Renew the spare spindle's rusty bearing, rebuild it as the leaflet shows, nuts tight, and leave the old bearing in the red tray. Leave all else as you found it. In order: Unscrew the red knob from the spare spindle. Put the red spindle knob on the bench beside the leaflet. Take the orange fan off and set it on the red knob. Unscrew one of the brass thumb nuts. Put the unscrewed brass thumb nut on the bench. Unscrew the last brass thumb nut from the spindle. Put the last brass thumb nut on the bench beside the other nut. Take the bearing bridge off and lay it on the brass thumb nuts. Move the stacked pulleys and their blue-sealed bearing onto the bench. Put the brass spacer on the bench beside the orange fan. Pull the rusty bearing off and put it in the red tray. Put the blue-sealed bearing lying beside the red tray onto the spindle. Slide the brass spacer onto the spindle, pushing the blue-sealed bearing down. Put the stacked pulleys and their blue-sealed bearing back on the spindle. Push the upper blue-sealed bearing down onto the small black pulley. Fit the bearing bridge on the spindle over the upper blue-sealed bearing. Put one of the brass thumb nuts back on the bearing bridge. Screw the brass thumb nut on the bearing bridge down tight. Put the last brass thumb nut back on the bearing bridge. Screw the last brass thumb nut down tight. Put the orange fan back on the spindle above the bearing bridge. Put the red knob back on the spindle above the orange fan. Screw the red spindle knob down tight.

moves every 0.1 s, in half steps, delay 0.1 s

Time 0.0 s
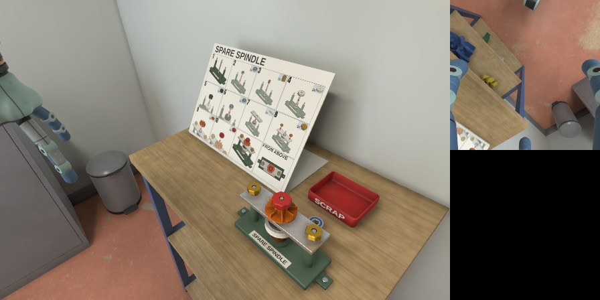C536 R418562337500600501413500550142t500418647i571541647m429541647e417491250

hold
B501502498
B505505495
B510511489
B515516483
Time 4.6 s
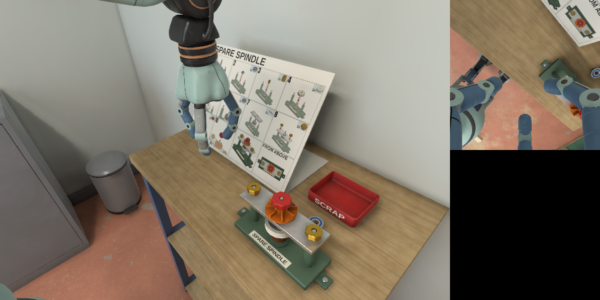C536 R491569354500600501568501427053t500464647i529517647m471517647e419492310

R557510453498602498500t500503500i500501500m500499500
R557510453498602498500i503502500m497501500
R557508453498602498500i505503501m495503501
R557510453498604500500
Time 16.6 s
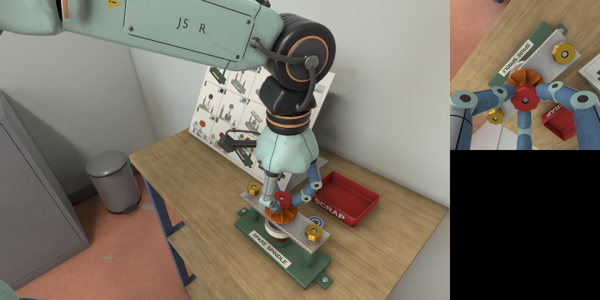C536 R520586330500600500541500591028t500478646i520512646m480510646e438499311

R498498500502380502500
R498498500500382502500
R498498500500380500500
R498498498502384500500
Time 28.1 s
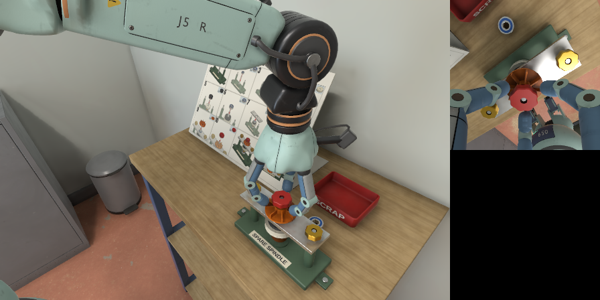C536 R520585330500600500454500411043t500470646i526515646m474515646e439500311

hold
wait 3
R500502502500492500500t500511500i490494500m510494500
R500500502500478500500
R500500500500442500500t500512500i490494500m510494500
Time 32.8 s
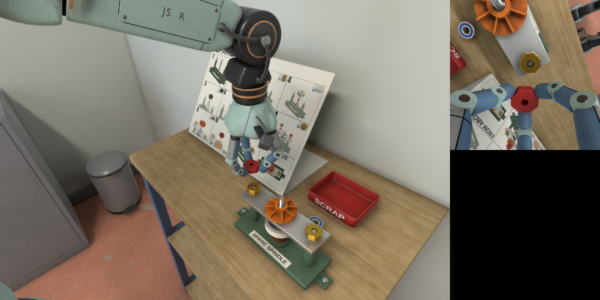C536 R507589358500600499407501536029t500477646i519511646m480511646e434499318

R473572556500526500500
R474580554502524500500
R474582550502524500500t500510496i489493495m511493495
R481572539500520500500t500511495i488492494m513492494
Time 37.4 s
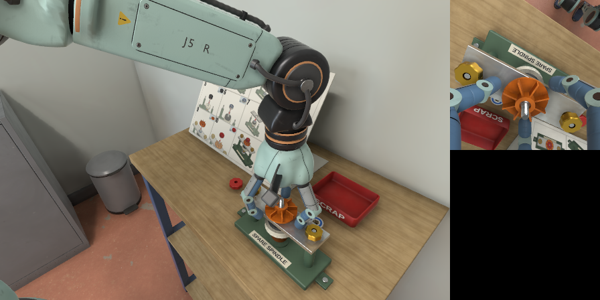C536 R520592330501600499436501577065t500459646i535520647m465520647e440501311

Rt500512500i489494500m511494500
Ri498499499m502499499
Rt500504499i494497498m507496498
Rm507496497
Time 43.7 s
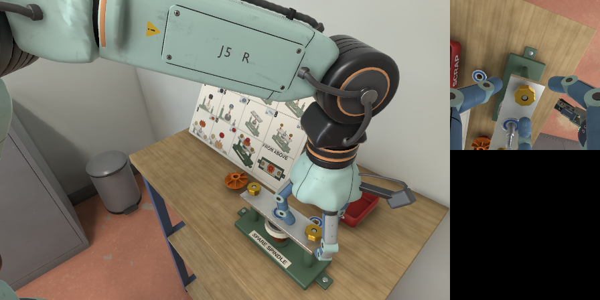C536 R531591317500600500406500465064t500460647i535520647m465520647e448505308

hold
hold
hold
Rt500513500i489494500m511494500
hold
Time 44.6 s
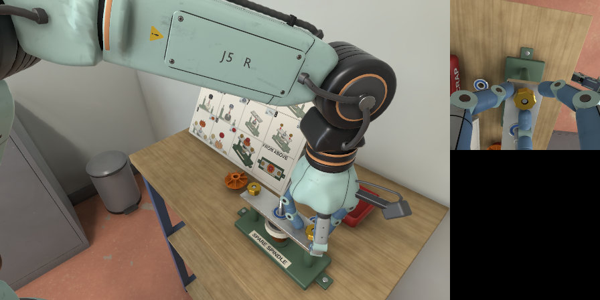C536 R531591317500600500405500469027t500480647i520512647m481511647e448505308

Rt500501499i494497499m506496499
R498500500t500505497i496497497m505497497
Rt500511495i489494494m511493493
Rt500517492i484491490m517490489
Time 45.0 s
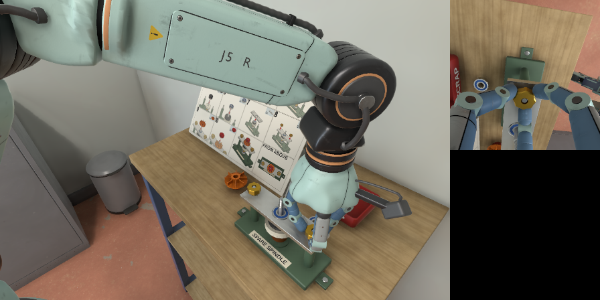C536 R531591317500600500405500469022t500481647i517510647m483510647e448505308

R500500500502496500500t500518492i482490490m519489489
R500498500502488500500i482489490
R500498500500460500500i483489490m517489490
R500498500500420500500
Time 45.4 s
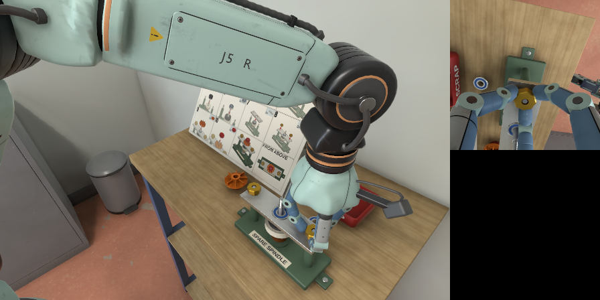C536 R531592317500600500410500456020t500482647i516510646m484510647e448505308

R500498500502394500500
R500498500502384500500
R500498500502382500500
R500498500502380500500
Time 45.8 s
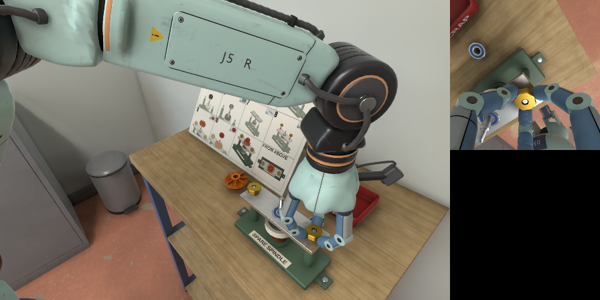C536 R531592317500600500473500404020t500482647i516510646m484510647e448505308

R500498500502382500500
R500498500502384500500i484487490m518488489
R500498500502380498500
R500498500502380498500
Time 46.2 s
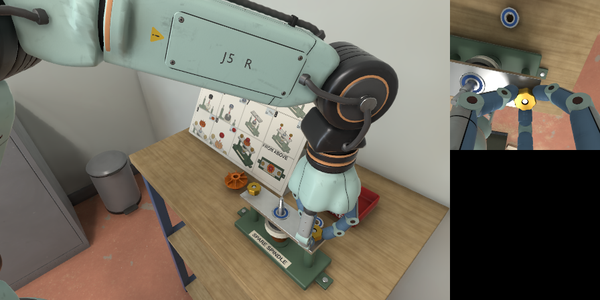C536 R531591317500600501557500418020t500482647i516510646m484510647e448505308

R500498500500382500500
R500498500500380500500
R500498500502380500500
R500498500502382500500
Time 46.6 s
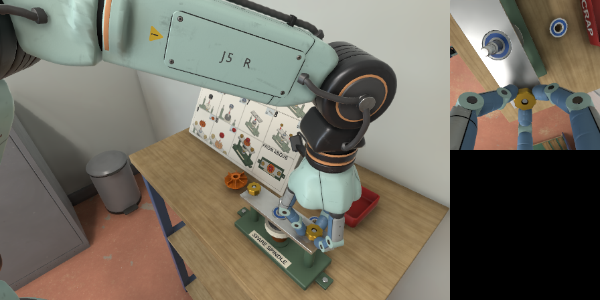C536 R531591317500600500600500492020t500482647i516510646m484510647e448505308

R500498500500380500500
R500498500500382500500
R500498500502380500500
R500498500502382500500
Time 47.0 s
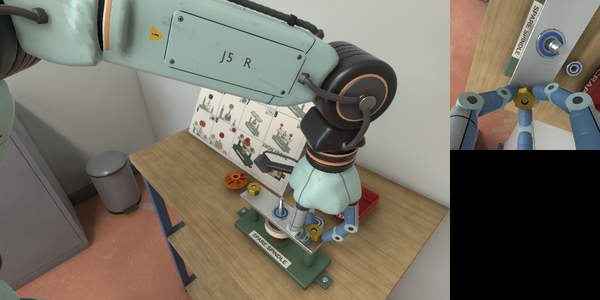C536 R531591317500600500569500572020t500482647i516510646m484510647e448505308

R500498500502382500500
R500498500502382500500
R500498500502380500500i484487490m517488490
R500498500500380498500
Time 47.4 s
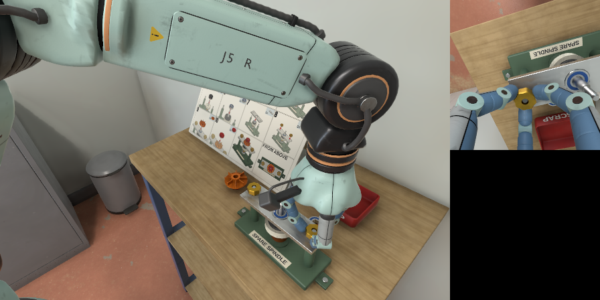C536 R531591317500600501487499599020t500482647i516510646m484510647e448505308

R500498500500382498500
R500498500502382500500
R500498500502380500500
R500498500502382500500
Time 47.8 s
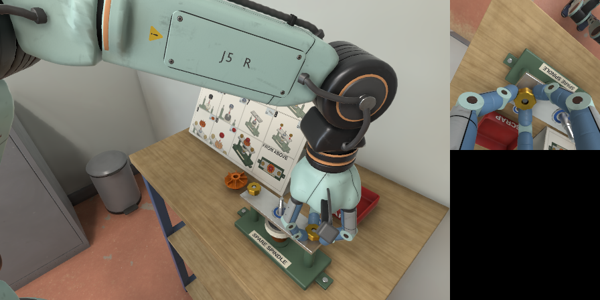C536 R531591317500600500415500553020t500482647i516510646m484510647e448505308

R500498500500408500500
R500498500500456500500
hold
hold
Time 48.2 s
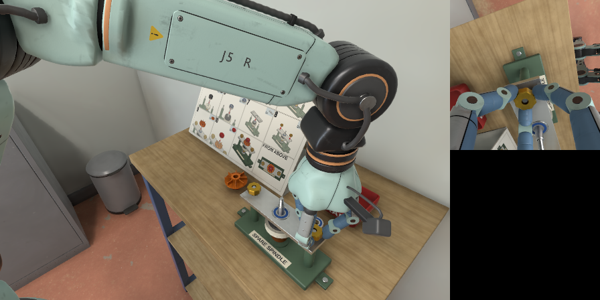C536 R531591317500600500401500514020t500482647i516510646m484510647e448505308

R500498500500500500500m516487490
hold
R500498500500504500500t500509497i492493496m509493496
R500498500500512500500t500501500i499500500m501500500
R500498500500538500500t500498500i502501500m498501500
R500498500500580500500t500496499i503502499m496502499
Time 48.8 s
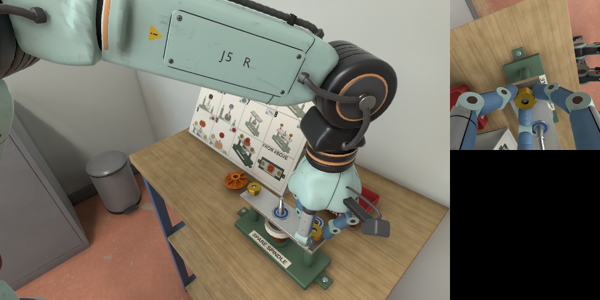C536 R531591317500600500402500521023t500481648i517510647m483511647e448505308

R500500500498610500500t500491499i507504499m493503499
R500500500498618502500t500491499m493503499
R500500500500620502500t500495499i503502500m496502500
R500500500500618500500t500500499m499500500
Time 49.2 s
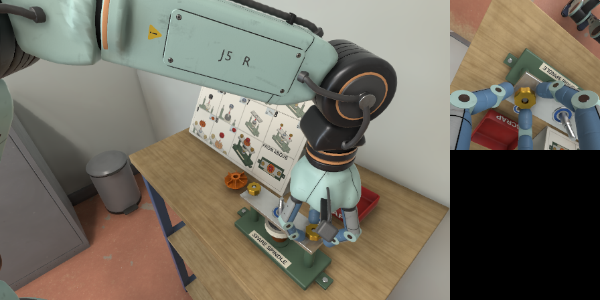C536 R531591317500600500447500585038t500472647i523513646m477514646e448505308

R500500500498618500500t500502500
R500500500498618500500
R500500500498618500500
R500500500500618502500
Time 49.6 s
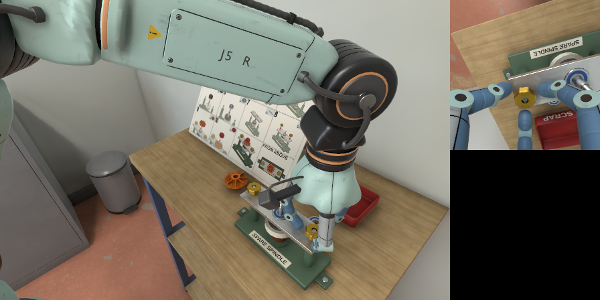C536 R531591317500600500531500595037t500473646i523513646m477513646e448505308

R500500500500620500500
R500500500498620500500
R498500500498618500500
R500500500500618500500
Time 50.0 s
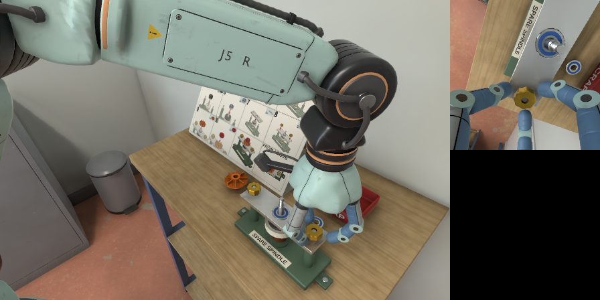C536 R531591317500600500593500536037t500474647i523513646m477513646e448505308

R500500500500618500500
R500500500500620500500
R500500500500618500500
R500500500498620502500
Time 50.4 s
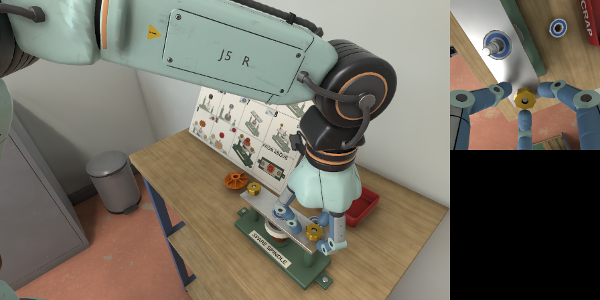C536 R531591317500600500587500451037t500474647i523513646m477513646e448504308

R500500500498620502500
R500500500498618500500
R500500500498616498500
R500500500500618500500
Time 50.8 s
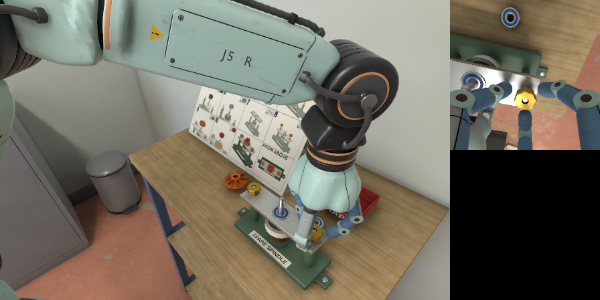C536 R531591317500600500516500401037t500474647i523513646m477513646e448505308

R500500500500618500500
R500500498498620500500
R500500500498618500500
R500500500498620500500
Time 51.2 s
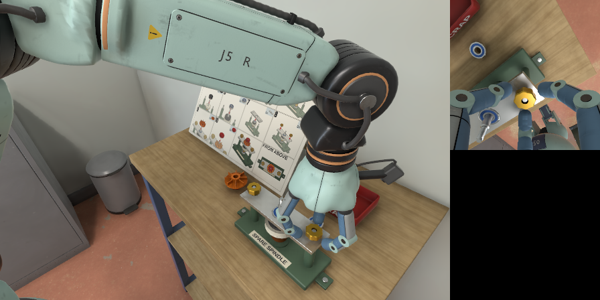C536 R531591317500600500434500425037t500474647i523513646m477513646e448505308

R500500500500590500500
R500500500500546500500
hold
hold
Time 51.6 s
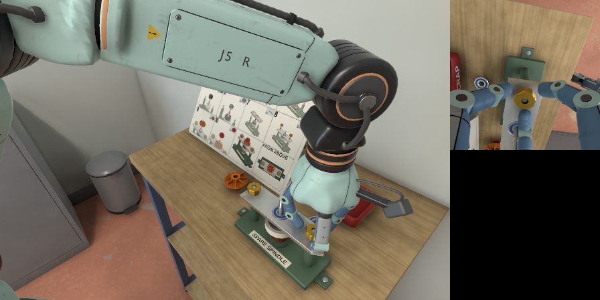C536 R531591317500600500405500469037t500474647i523513646m477513646e448505308

hold
R500500500500492500500t500512500i491495500m510494500
R500500500500478500500
R500500500500440500500t500511500i490494500m510494500
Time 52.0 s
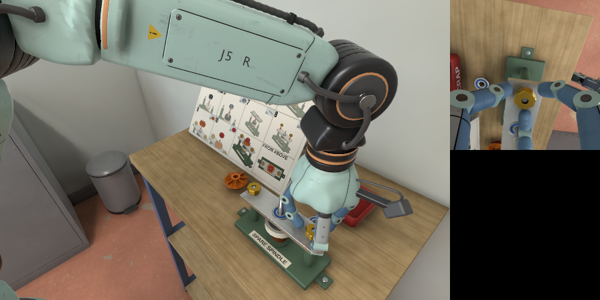C536 R531591317500600500406500465028t500479647i520511646m480511647e448505308

R500500500500402500500t500500499i499499500m500500499
R500502500502386500500t500507497i494496497m508496496
R500502500502382500500t500512493i488492492m515492491
R500500500502382500500t500516492i483489489m520490489
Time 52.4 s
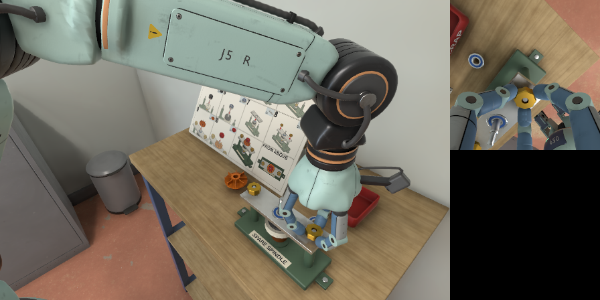C536 R531591317500600500452500412022t500481647i516510647m482509647e448505308

R500500500500382500500i484489490
R500500500502380500500
R500500500502382500500i485488491
R500500500502384500500
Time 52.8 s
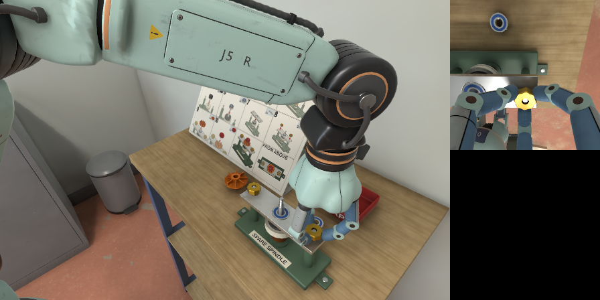C536 R531591317500600500538500407021t500482646i515510646m483509646e448505308

R500498500502380500500
R500498500502378500500
R500500500502378500500
R502500500502382500500
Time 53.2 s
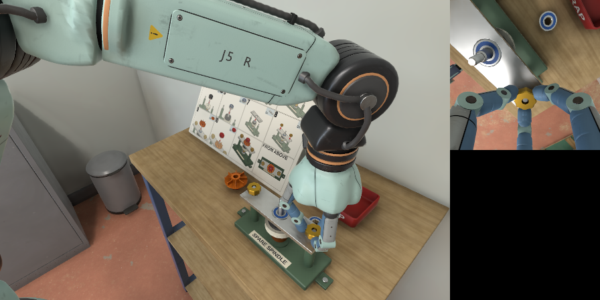C536 R531591317500600500596500471021t500482646i515510646m483509646e448505308

R502500500500382500500
R500500500500380498500
R500498500502382500500
R500500500502382500500
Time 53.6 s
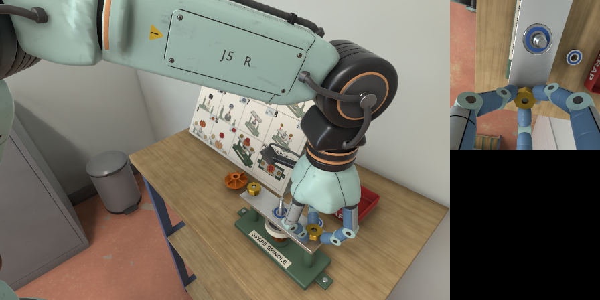C536 R531591317500600500583500556021t500482646i516510646m483509646e448505308

R500500500502382500500
R500500500502382500500
R500500500500384500500
R500500500500380500500
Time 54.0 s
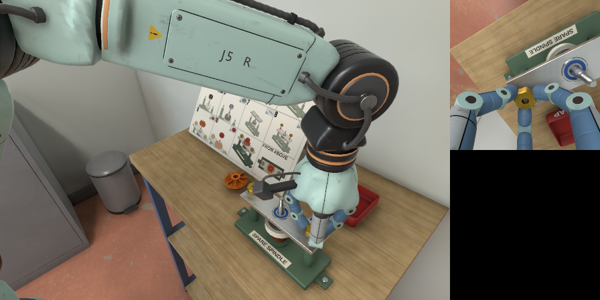C536 R531591317500600501510499599021t500482646i516510646m483509646e448505308

R500500500502380500500
R500500500502380500500
R500500500502380500500i484487490m518492490
R500500500502382500500
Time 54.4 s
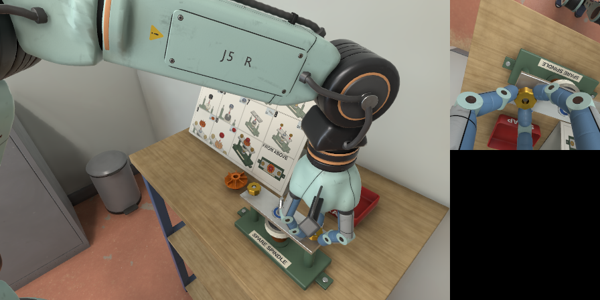C536 R531591317500600500429500571021t500482646i516510646m483509646e448505308

R500500500502388498500
R500500500500430498500
hold
Rt500512495i487489492m515492493
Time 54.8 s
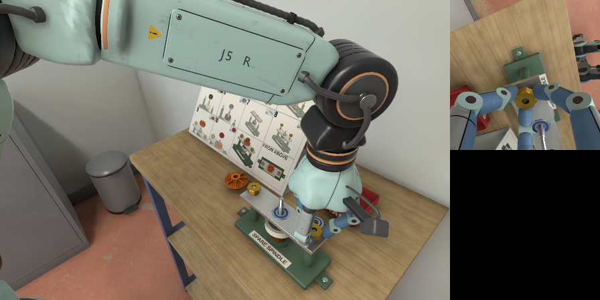C536 R531591317500600500401500514021t500482646i516509646m484510646e448505308

Rt500510496i489491494m512493495
Rt500508497i492493495m510495496
R500500500500508500500t500503499i497498499m504498499
R500500500500522500500t500499500i501500500m500501500
R500500498500558500500t500497500i502502500m497501500
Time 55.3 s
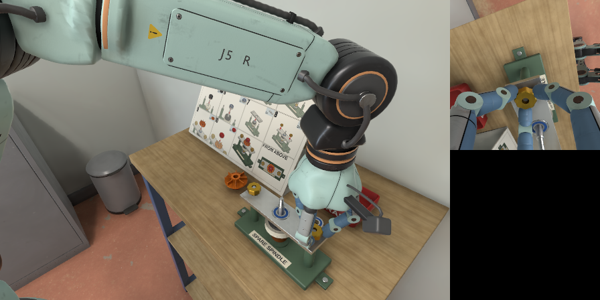C536 R531591317500600500402500518022t500481647i518510647m483510647e448505308

R500500498500596502500t500495499i503503499m495502499
R500500500498616502500t500493499i505504499m493503499
R500500500498618500500i504503500m496502500
R500500500498618500500t500497500
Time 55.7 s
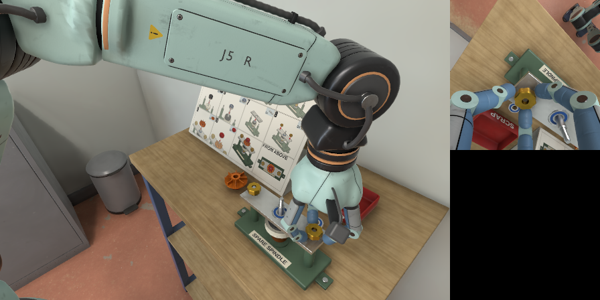C536 R531591317500600500437500578033t500475646i521512646m478513646e448505308

R500500500498618500500i501500501
R500500500498620500500
R500500500500618500500
R500500500500620500500
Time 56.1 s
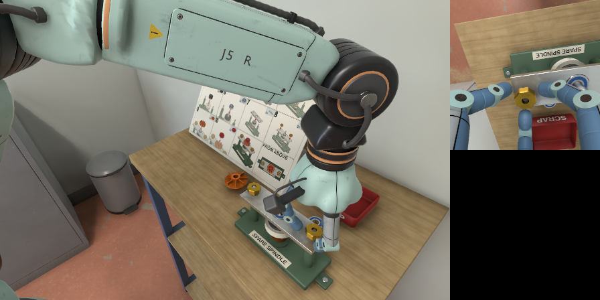C536 R531591317500600500520500598037t500474646i523513647m477513647e448505308

R500500500498620500500
R500500500498618500500
R500500500500620500500
R500500500500620500500
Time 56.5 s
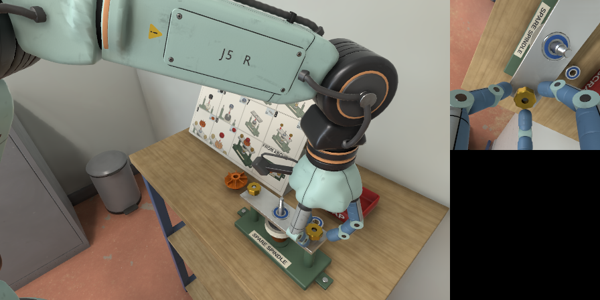C536 R531591317500600500589500546037t500474646i523513647m477513647e448505308

R500500500498618500500
R500500500498618500500
R500500500500618500500
R500500500500618500500
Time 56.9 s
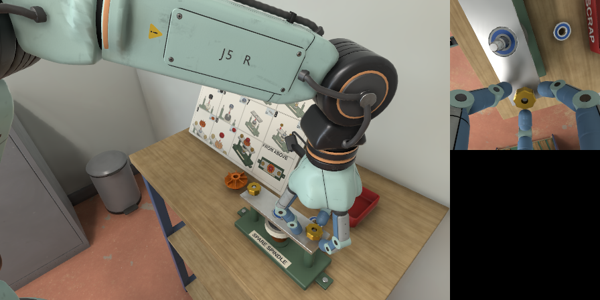C536 R531591317500600500592500461036t500474646i523513647m477513647e448505308

R500500500500620500500
R500500500498618500500
R500500500498618500500
R500500500500620500500
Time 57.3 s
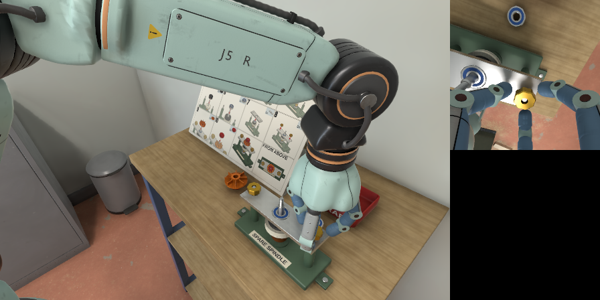C536 R531591317500600500528500404036t500474646i523513647m477513647e448505308

R500500500500620500500
R500500500498620500500
R500500500498620500500
R500500500498620500500
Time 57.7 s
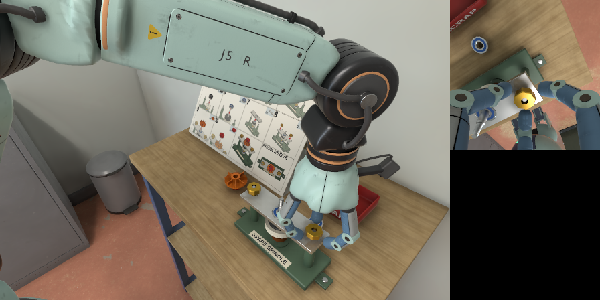C536 R531591317500600500442500418036t500474646i523513647m477513647e448505308

R500500500500610500500
R500500500500570500500
hold
hold
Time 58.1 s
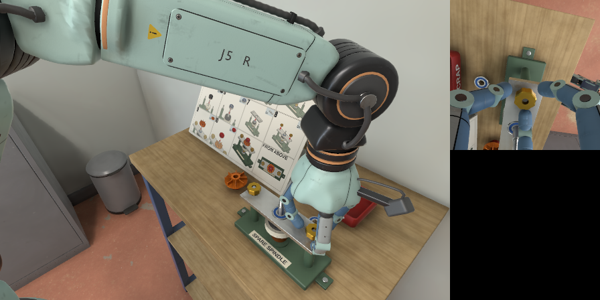C536 R531591317500600500405500469036t500474646i523513647m477513647e448505308

hold
R500500500500492500500t500511500i489494500m510494500
R500500500500478500500
R500500500500440500500t500511501i489494500m510494500
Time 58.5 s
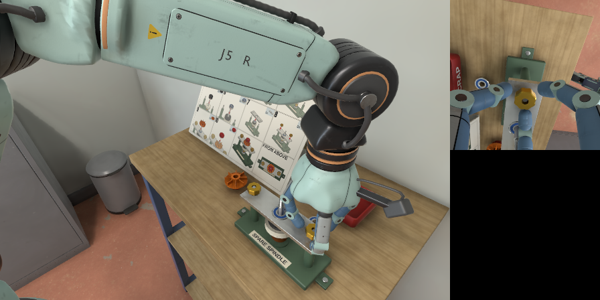C536 R531591317500600500407500465028t500478646i519511647m481511647e448505308

R500500500500404500500t500501499i497498498m504498498
R498502500502386500500t500506496i492494494m510495494
R500504500502382500500t500511492i486491489m516492489
R500500500502380500500t500513493i484489489m518492489
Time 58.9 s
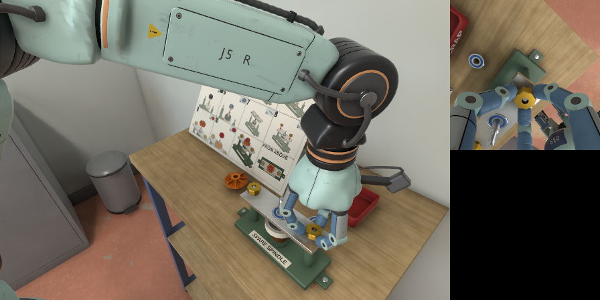C536 R531591317500600500453500412022t500481646i516510647m483509647e448505308

R500498500500382500500i485490491m517493491
R500498500500380500500
R500498500502380500500
R500498500502382500500m517494491
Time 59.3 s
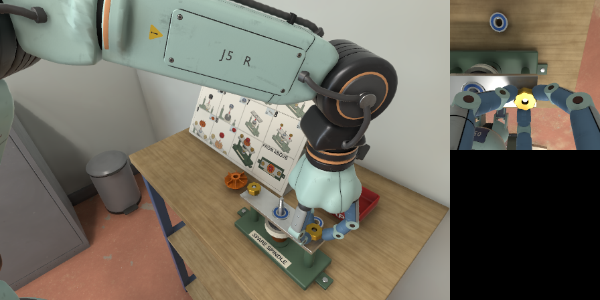C536 R531591317500600500538500407021t500481646i516509646m483508646e448505308

R500498500502380500500
R500498500502382500500
R502498500502382500500
R500498500502380500500
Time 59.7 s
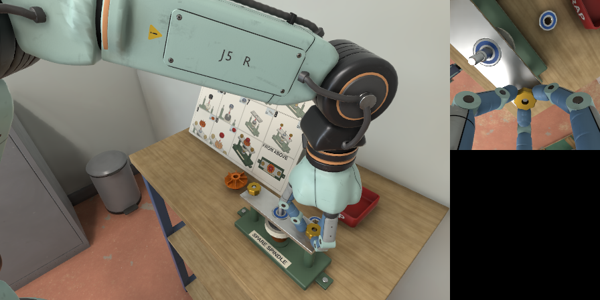C536 R531591317500600500596500471021t500481646i516509646m484508646e448505308

R500498500500382500500
R500498502500384500500
R500498502502382500500
R500498500502380500500i485489491m517495492
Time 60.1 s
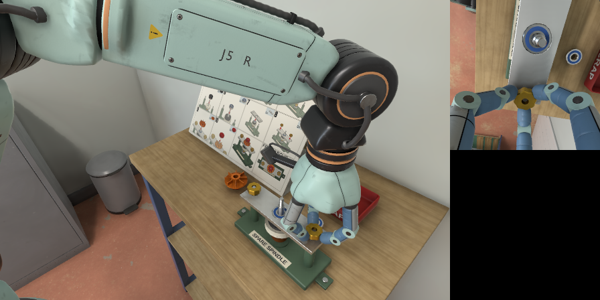C536 R531591317500600500584500555021t500481646i516509646m484508646e448505308

R500498500502378500500
R500498500502382500500
R500498500500382500500
R500498502500382500500
